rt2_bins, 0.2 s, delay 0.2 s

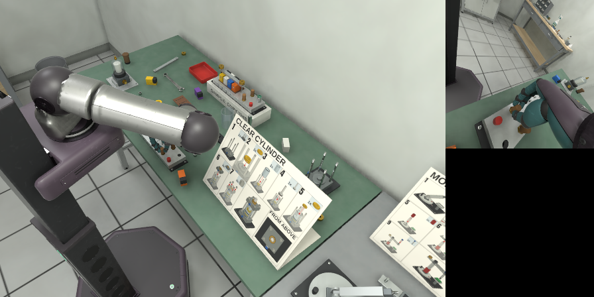R 331 11 56, 1 3 -100, -34 94 3, 7, tips 15 33 125, 24 55 126, 7 55 125, -10 43 56, -22 41 51. Base. Camera -189 -688 1009, 52 40 -75, 61 -79 0

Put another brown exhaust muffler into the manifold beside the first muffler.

0 129 127 128 129 132 177 203 128 124 128 129 134 128 128 134 128 128 128 128 128 128 128 128 128 128
